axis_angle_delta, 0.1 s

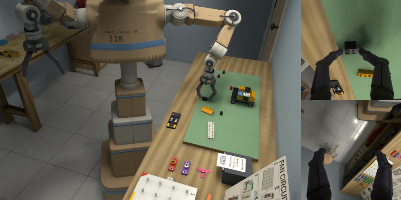R 403 -369 403, 0 0 -100, 0 100 0, 126, tips 0 -74 146, 0 74 147. L 172 440 46, 0 0 -100, 61 79 0, 40, tips 0 29 146, 0 -28 147. Base. Camera 1369 -84 892, -81 13 -57, 16 99 0

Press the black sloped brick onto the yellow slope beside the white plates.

right position: 0.0 0.0 0.0; rotation: 0.17 -0.98 -0.10 0.1
left position: 0.0 0.0 -0.3; rotation: 0.02 -0.99 0.16 0.1; gripper: 4.1; thumb: 0.0 0.0 0.0; index: 0.0 0.0 0.0
